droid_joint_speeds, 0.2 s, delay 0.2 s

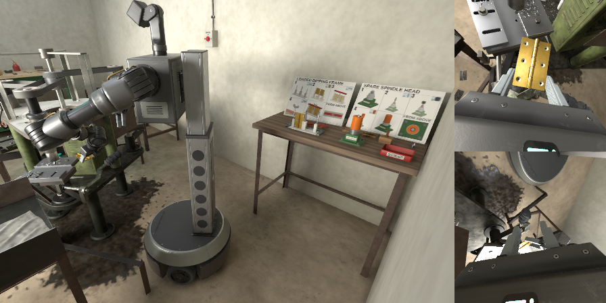R joints 89 49 -106 122 -50 8 101, 404 -182 849, -13 49 -86, -84 40 35, 40. L joints 64 21 -103 107 -33 -61 -59, 514 34 731, 61 -27 -75, -38 -92 2, 62. Torso joints 686. Base. Camera -316 1129 1330, 5 -90 -44, -100 -5 0

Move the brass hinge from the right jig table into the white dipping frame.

[-0.13, -0.09, 0.12, -0.21, 0.16, 0.32, 0.48, 0.64, -0.02, 0.31, -0.36, 0.26, 1.24, 0.53, -1.34, 0.48, -0.002, 0.000, 0.000, 0.00]
